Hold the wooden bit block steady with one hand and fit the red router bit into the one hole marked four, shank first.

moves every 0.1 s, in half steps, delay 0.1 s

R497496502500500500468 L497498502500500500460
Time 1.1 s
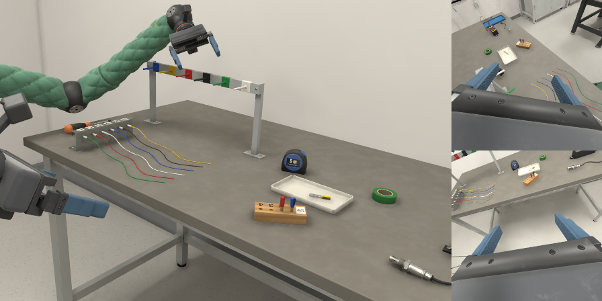C520 R449566386551551570579505439110e350640333 L481550582536548420408534479110e361598645

R500494507500502500500 L500496497501498502460
R505488514499506498500 L504492489501494504460
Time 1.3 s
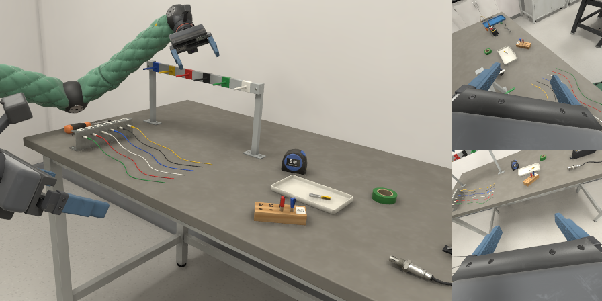C520 R450566386551551570579505439110e350640333 L481550582536548420408534479093e361598645

R516482525499512498500 L510486477503486510460
R526476538499516498500 L519482466506480515460
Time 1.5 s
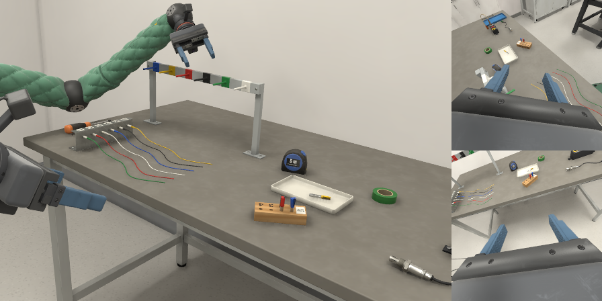C520 R451565388553551568577504437078e351640332 L482549580538550422408532476062e362597645

R534474552499520498500 L525480456508476517477
R540476560500526497500 L528482451507474520500
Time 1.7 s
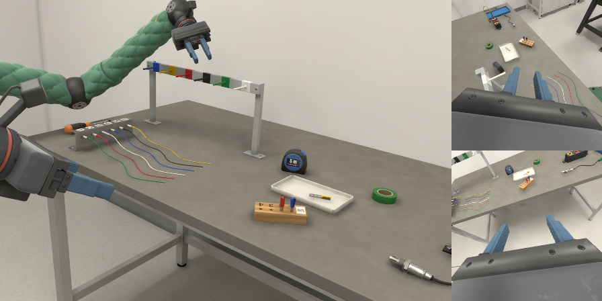C520 R454563393557551564573504432078e354637332 L485547576541554427409527469028e364594644

R544482565500528497500e552480509 L528486451508472521500
R544488569500526497500e556482515 L529490448508472521500
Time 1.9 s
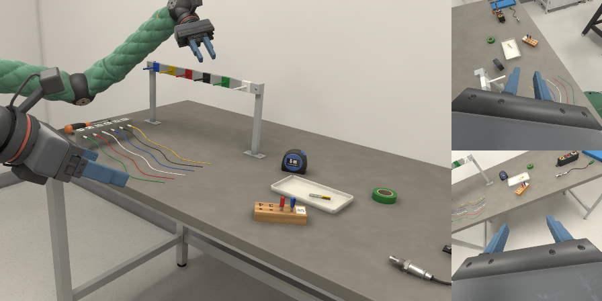C520 R459561399564551558565504425078e358634331 L488546570543560432410521461028e369590643

R543496570500526497500e556486521 L529494446508472521500
R544504569500526497500e556492528 L530498443508472521500
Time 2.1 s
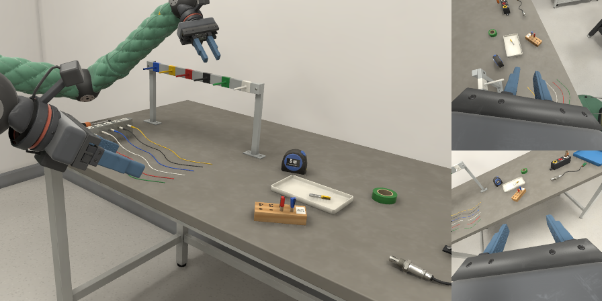C520 R465560407569551551558503419078e364632332 L492546564545565439413515452028e373586641

R542510566500524497500e555500536 L530502443508472521500
R540516567499522498500e555506544 L530508443508472521500
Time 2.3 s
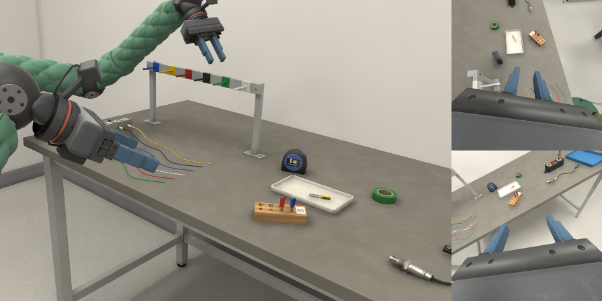C520 R470561414574550545550503413078e370631334 L495546558545571446418509444028e379581637

R539522566499522498500e553512550 L530514440508472521500
R539528566500522497500e549520558 L530518437508472521500
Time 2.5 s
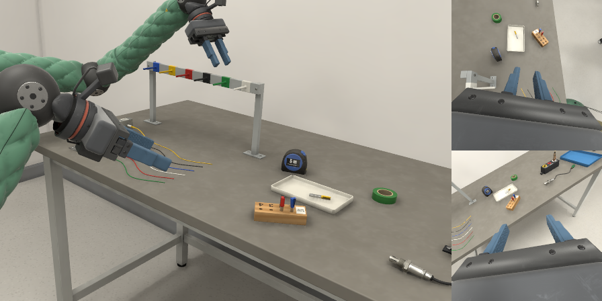C520 R474564421578550538543502410078e375631338 L499547551544576453424505436028e384578633

R538532561500520497500e541524562 L532524439510472520500
R537534560499518498500e538526564 L532528436510472520500
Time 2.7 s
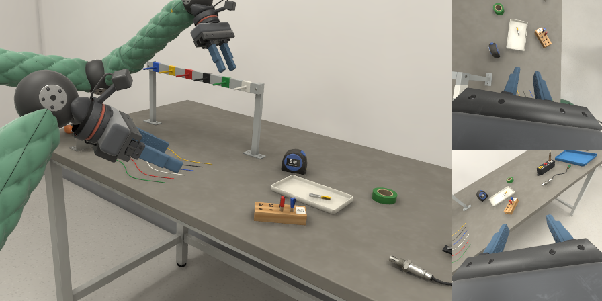C520 R479568428581549532535502406078e380633344 L503550544542581460430501428028e390574627

R534538559499518498500 L532532433508472521500
R536540561499518498500 L533540428508472521500
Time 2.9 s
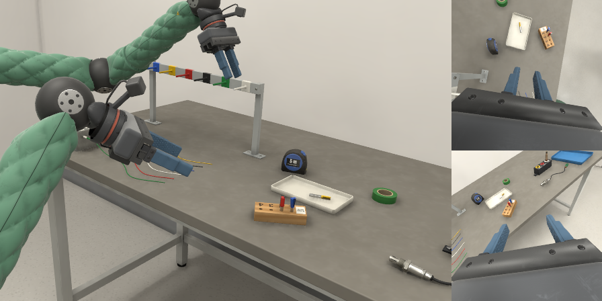C520 R484572434583549526529501404078e384635350 L507554537539586467438498421028e395571620

R536540561499516498500 L534544429508472521500
R534540559499516498500 L534548429507474520500
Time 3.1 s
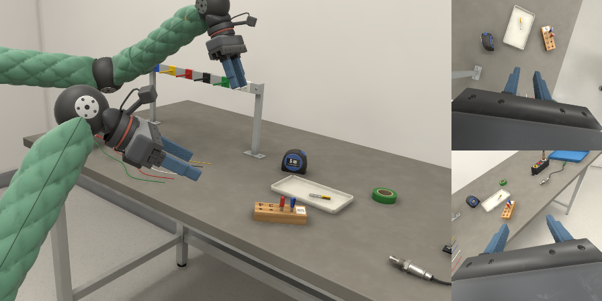C520 R488576440585549520522501403078e387638357 L511559529535590474447496415028e401569612

R531538554499514498500e522510543 L530546433508476517500e546496408
R527532552500512497500e533454480 L526544438508478517500
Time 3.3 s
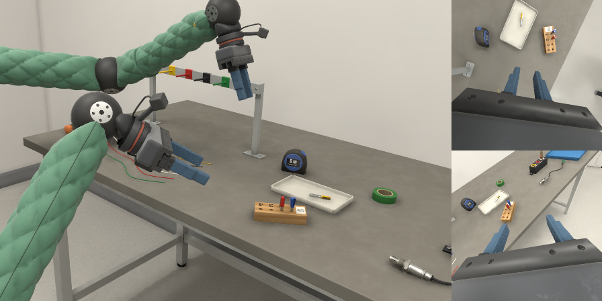C520 R492581446586549515517501401078e390640364 L515564521530593480456495410028e406568604

R525526546500512497500e550390423 L525538444506480515500
R522524539499510498500e555366416 L523530450506482511500
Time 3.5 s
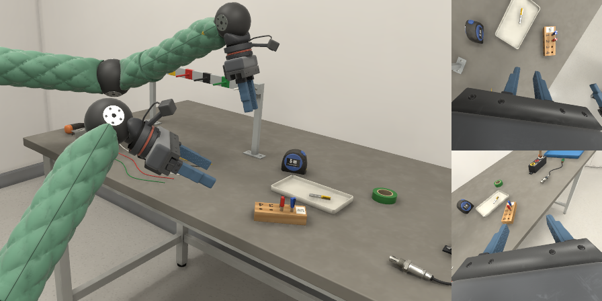C520 R495585452587548511512500401078e393636362 L518569515526595484464494407028e410567595

R521524534500508500500e555366434 L518530454506484511500
R521522534501508502500e554378459 L519530458504484512500
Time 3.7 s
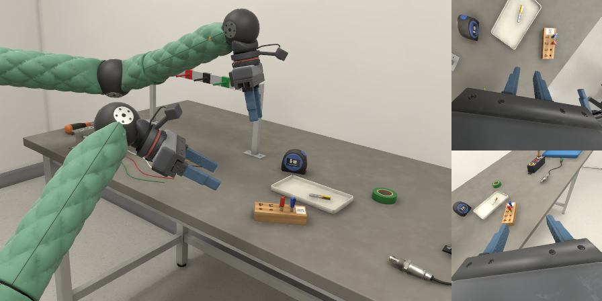C520 R498588456588547507508500400078e399622353 L521573509522597488470495405028e413566588

R522524536501508502500e554386479 L520532457503486510500
R522524539500508500500e555394496 L522532453504486509500
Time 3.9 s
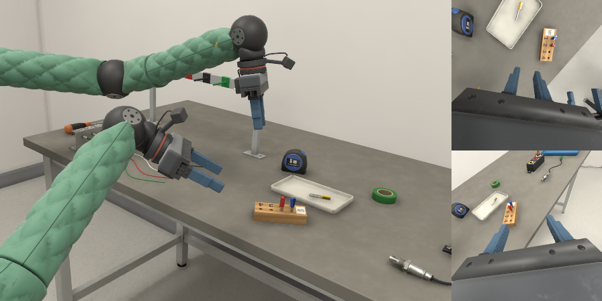C520 R500591460588547504504500400078e405609348 L523577505518598491476495403028e415565581

R520524537500508500500e552406509 L520534453506486511500
R526528545500508500500e558410527 L522538443504484512500
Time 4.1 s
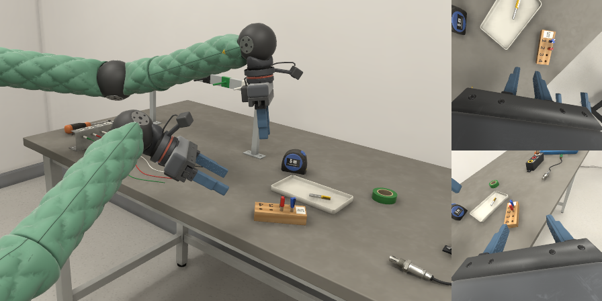C520 R503594464588547501501500400078e411597348 L526581499514599493481496402028e417565574

R531534552500508500500e559422546 L528546437504482512500
R531534554500508500500e556440558 L531552432507482512500
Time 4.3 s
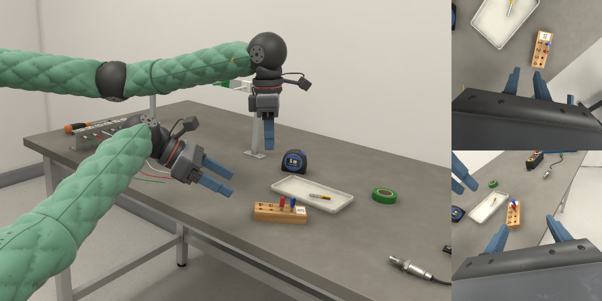C520 R507598468588547498497500400078e417587350 L529586493510599495488497401028e419563565

R526526548501508502500e545460556 L529548436506484511500
R518520537e533476548 L520538447503490508500
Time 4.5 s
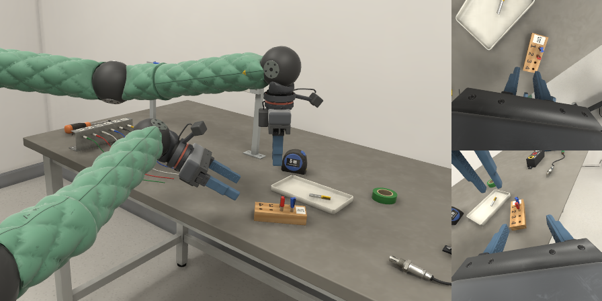C520 R510602474588546495494500400078e423580355 L533592485504600498494499400028e421561551

R510512527498502501500e522492536 L510526467502494503500
R504504515498502501500e512500523 L502510486
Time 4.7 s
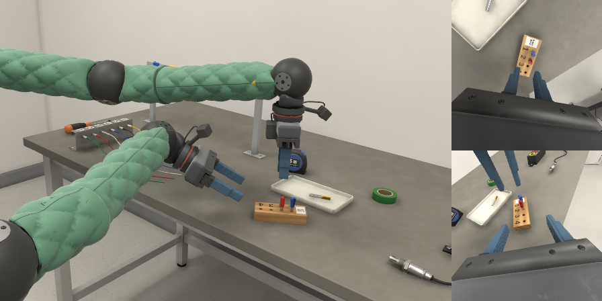C520 R512605477588547494493500400078e426576360 L535597480501600500498500400028e421558539

R500498510e507500512 L498500497
Re503504508 L496498501
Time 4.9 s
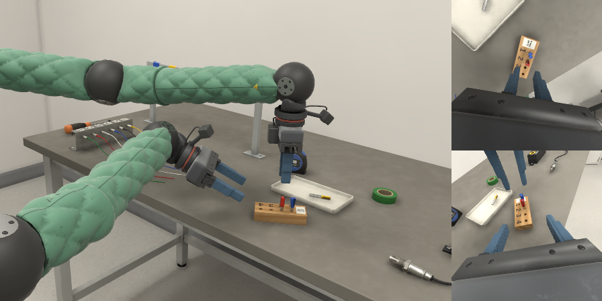C520 R513605479588547493492500400078e428575362 L536597479502600500499500400028e421558535

hold
hold
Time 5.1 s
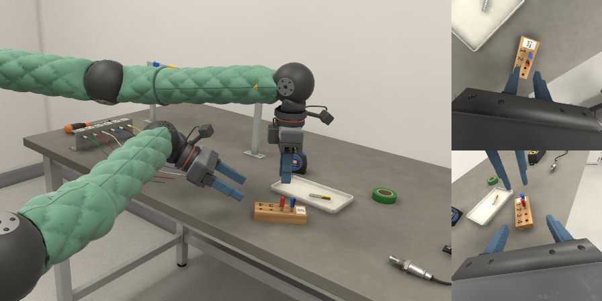C520 R513605479588547493492500400078e428575363 L536598479502600500498500400028e421558534

hold
hold
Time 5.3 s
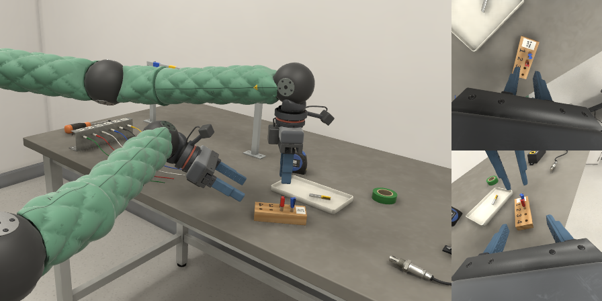C520 R513605479588547493492500400078e428575362 L536598478502600500498500400028e421558534

hold
R497496502
R495494504 L493496500
R495494504 L493496500
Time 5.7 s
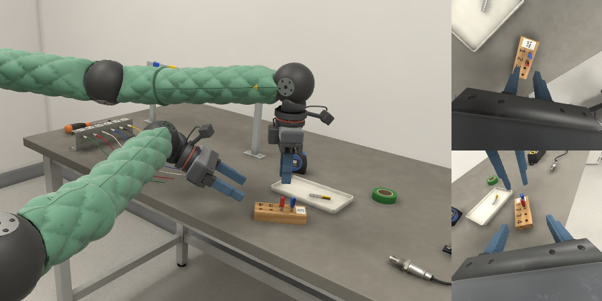C520 R513605479588547493492500400078e428575362 L536598479502600500498500400028e421558534

R495494504
hold
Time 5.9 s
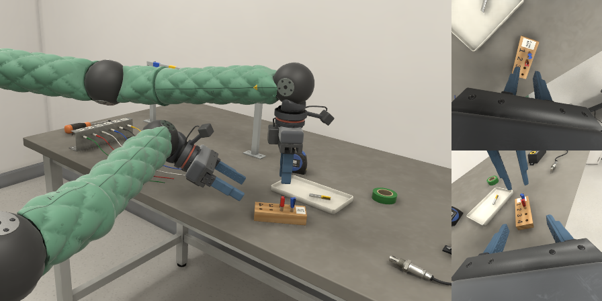C520 R513605479588547493492500400078e428575363 L536598478502600500498500400028e421558534

hold
R498498501 L494498502
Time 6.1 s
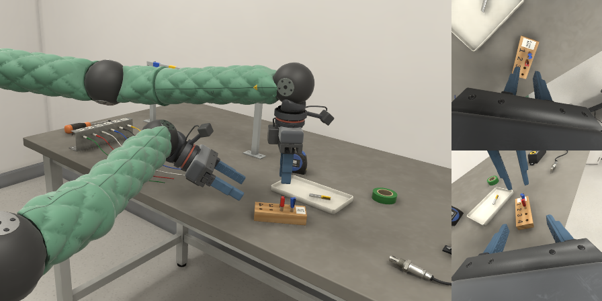C520 R513605479588547493492500400078e428575363 L536598478502600500498500400028e421558534

R501508504e504502509 L494506502
R503520510e509494516 L494514502
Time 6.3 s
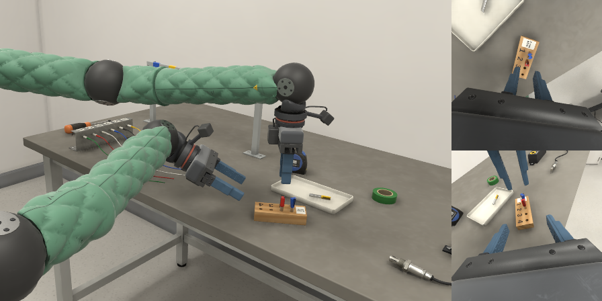C520 R513605479588547493492500400078e428575363 L536598478502600500498500400028e421558534

R508534514e514484522 L494524502
R514544515e516478525 L494530502
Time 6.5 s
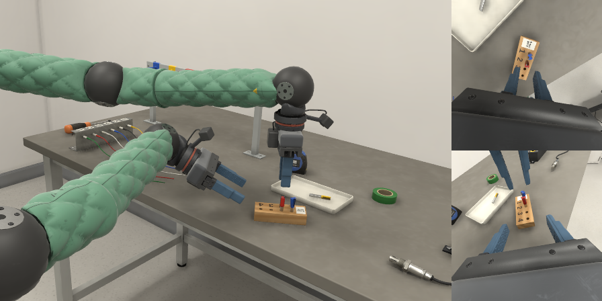C520 R513608480588547493492500400078e429574364 L536600478502600500498500400028e421559534

R518538511502500499500e515480524 L494526502
R520528507e512492523 L493516500
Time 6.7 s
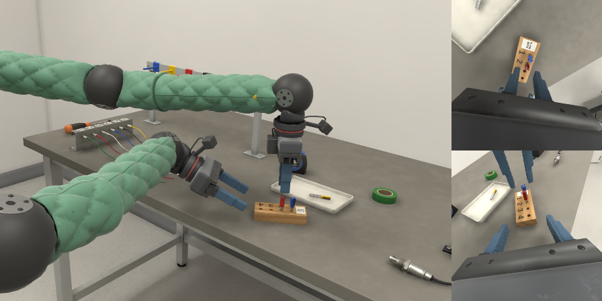C520 R516614482588547493492500400078e431571366 L536604478502600500498500400028e421561534

R524522502e509500518 L493506500
R524518499e508500517
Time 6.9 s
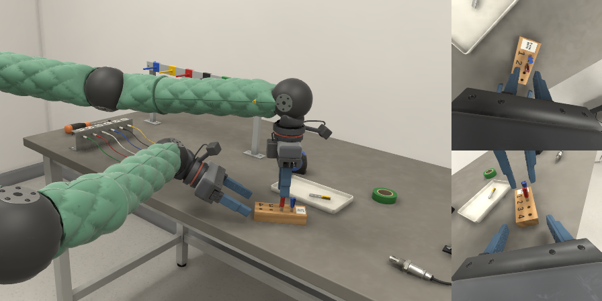C520 R518617482588547493492500400078e432569367 L536606478502600500498500400028e420562534

R523512498e506502515
R520508500e506504515
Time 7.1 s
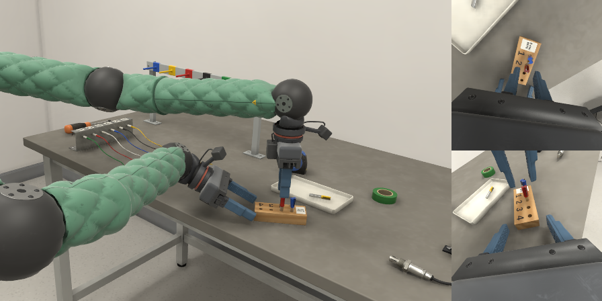C520 R521619482588547493492500400078e432568368 L536606478502600500498500400028e420562534

R508504501e504510512
R501500502e504510512
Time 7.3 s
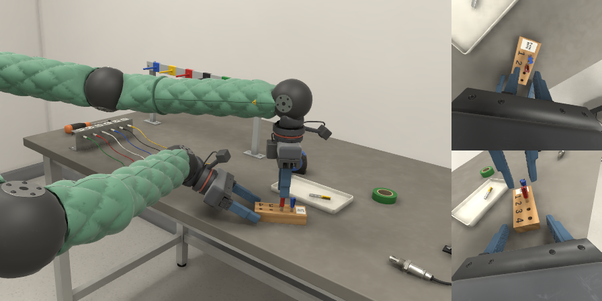C520 R523620482588547493492500400078e433568369 L536606478502600500498500400028e420562535

hold
hold
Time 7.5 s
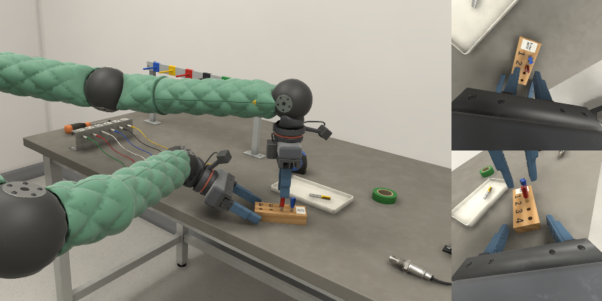C520 R524620482588547493492500400078e433568369 L536606478502600500498500400028e420562535

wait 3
R498496501
hold
R497496500
hold
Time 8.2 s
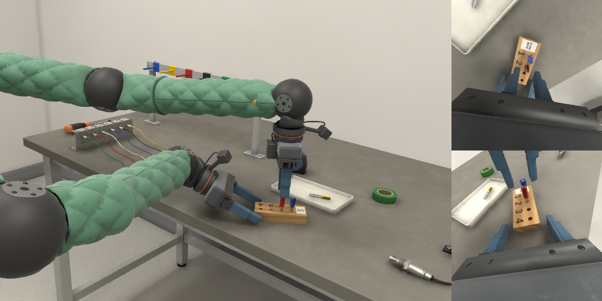C520 R524620482588547493492501400078e433568369 L536606478502600500498500400028e420562534

hold
R498496501499502498460 L492506503
